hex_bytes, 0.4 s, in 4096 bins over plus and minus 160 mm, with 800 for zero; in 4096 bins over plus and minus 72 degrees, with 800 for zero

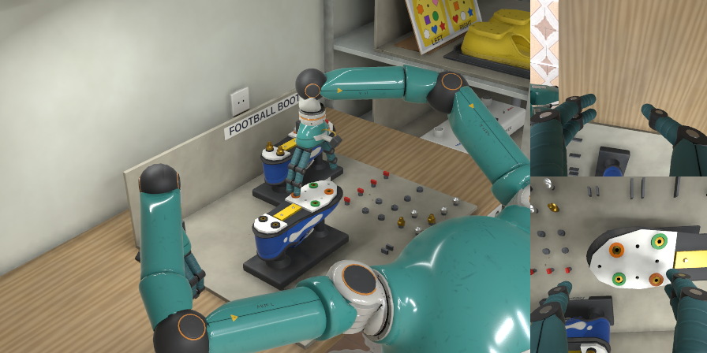R 69 896 1533, 0 100 0, -69 0 -73, 126, tips 0 -75 146, 12 73 147, -12 73 147. L -219 899 1138, 1 100 1, -82 0 58, 62, tips 0 40 145, 12 -39 146, -12 -39 147. Base. Camera 1076, -3 50 86, 100 5 0

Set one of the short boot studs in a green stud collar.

8087F075180080078A3648008B17F980072F7F980072A7F9800800800800800800807800800800800800800800800800800800800
